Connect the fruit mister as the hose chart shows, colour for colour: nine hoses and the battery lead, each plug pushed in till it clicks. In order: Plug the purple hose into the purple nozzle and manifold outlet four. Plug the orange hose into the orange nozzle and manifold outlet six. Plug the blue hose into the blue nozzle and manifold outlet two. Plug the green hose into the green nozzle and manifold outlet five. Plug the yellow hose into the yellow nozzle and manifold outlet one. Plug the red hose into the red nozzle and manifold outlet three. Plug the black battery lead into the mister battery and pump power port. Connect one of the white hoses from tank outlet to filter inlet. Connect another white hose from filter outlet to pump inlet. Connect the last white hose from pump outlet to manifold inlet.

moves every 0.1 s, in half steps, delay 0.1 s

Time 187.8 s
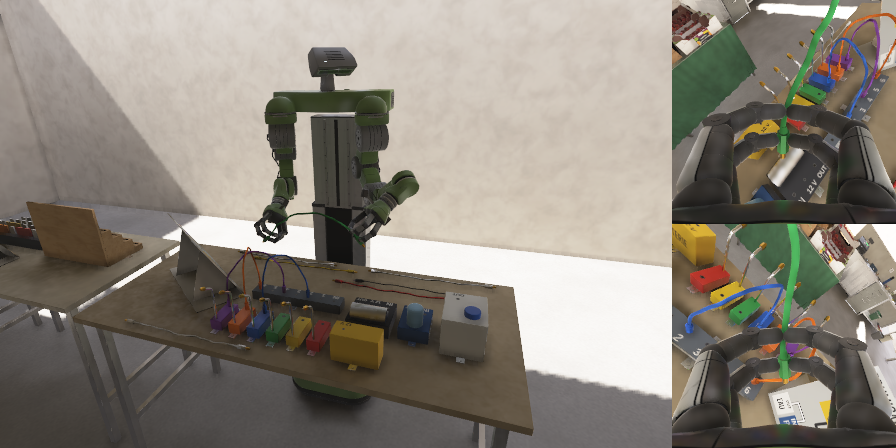C522 R432643573486542411417446487000t519493628i518507630m482512629r482488629e435628705 L503628530423548457465526590000t518509630i518494630m482488630r482512629e535622628

R506568574453502462500 L420606505495502546500t501481485
R512576566455496459500 L432614524497496543500
R512584561462494456500 L441616539501492540500
R506588560472500457500 L450612547504488535500
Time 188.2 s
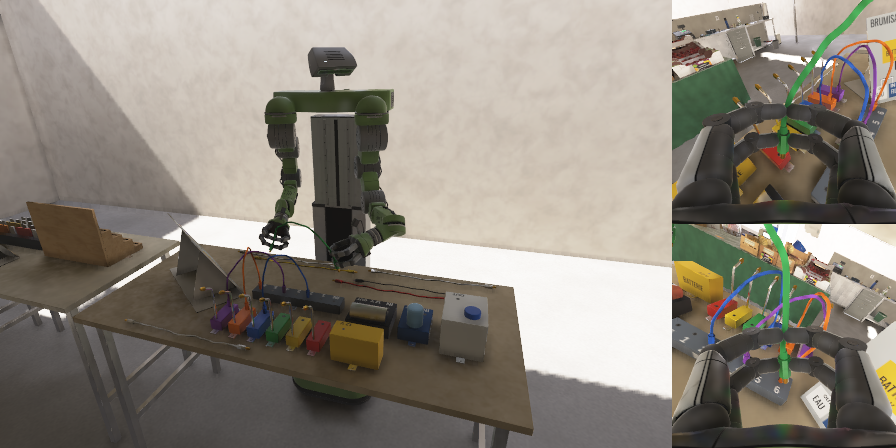C522 R433657587495517402404471500000t519493628i518507630m482512629r482488629e440625722 L487650533413522456458515590000t518509630i518494630m482488630r482512629e533632637

R500586558483504462500 L459604548506488529500
R497574552488506469500 L467592543505490522500
R495562544491506476500 L474578538507490516500
R494550534492506483500 L480560530507492511500
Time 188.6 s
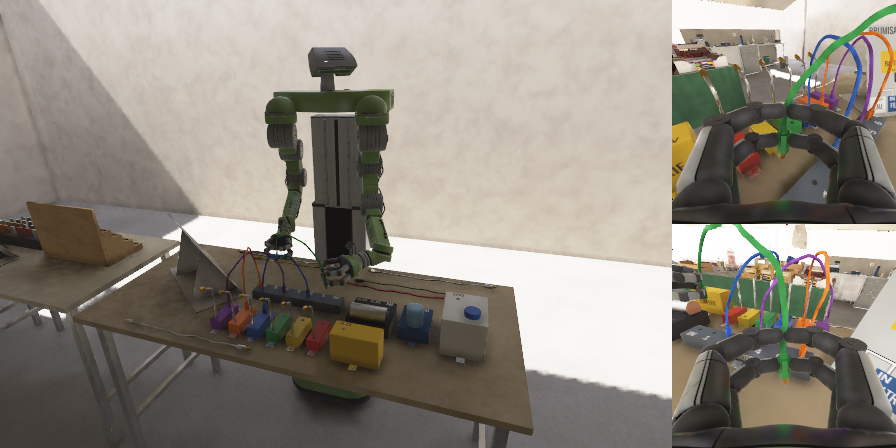C522 R433672598494508401400494505000t519493628i518507630m482512629r482488629e444626725 L480669542414509450450504586000t518509630i518494630m482488630r482512629e532638646

R494538525493504489500 L486544522505496508500
R496522514494504494500 L493526512502498504500m500528479
Re500510504
R500500500500500500500
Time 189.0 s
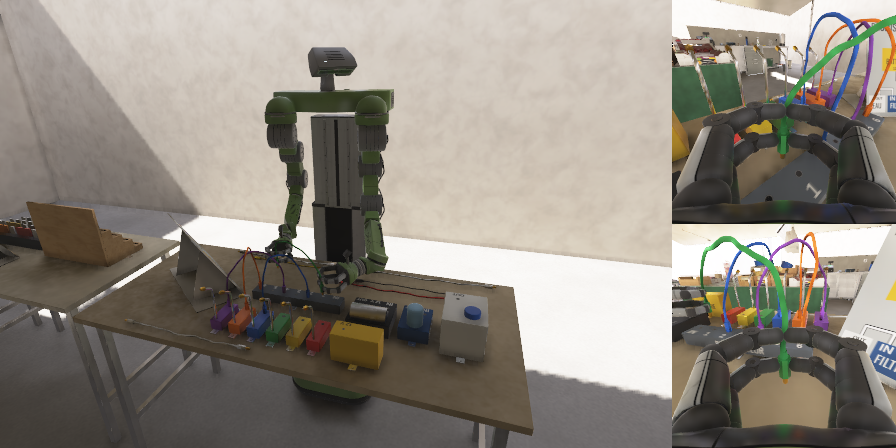C522 R432678601492505400400500508000t519493628i518507630m482512629r482488629e444628724 L478675545415507448448500585000t518509630i518494630m482488630r482512629e532639648

hold
hold
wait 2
R501500498
R502500497 L501498498
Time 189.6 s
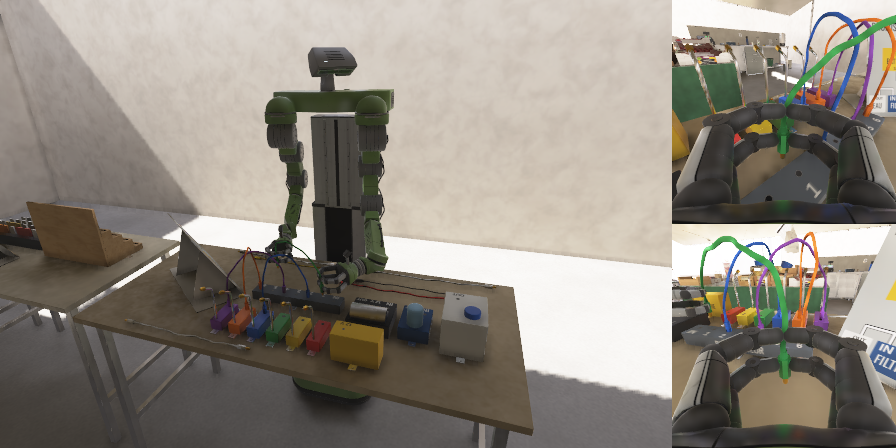C522 R432677601492505400400500508000t519493628i518507630m482512629r482488629e445628724 L478675545415508448448500585000t518509630i518494630m482488630r482512630e532639648

Re495510504 Le500512500
Re500508504
R500500500
L500500500
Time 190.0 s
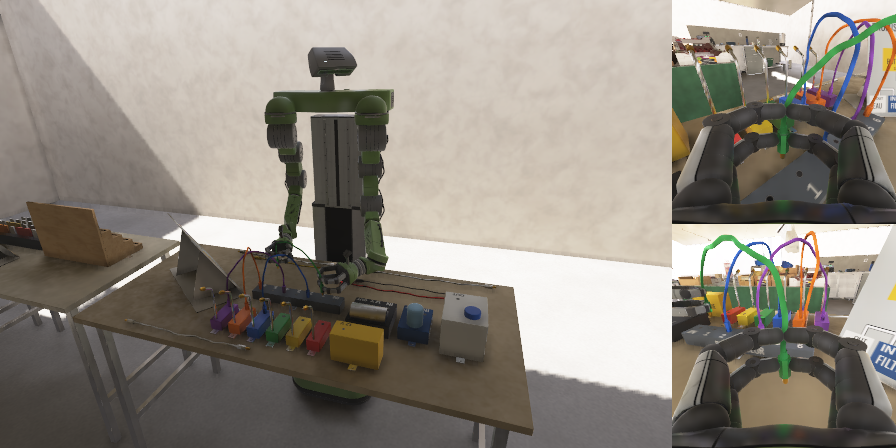C522 R432678600492505400400500508000t519493628i518507630m482512629r482488629e443628724 L478675545415508448448500585000t518509630i518494630m482488630r482512630e532639648

R500500496 L492496490
R502500489 L480490476
R501498482 L465484458
R503498476 L451480442
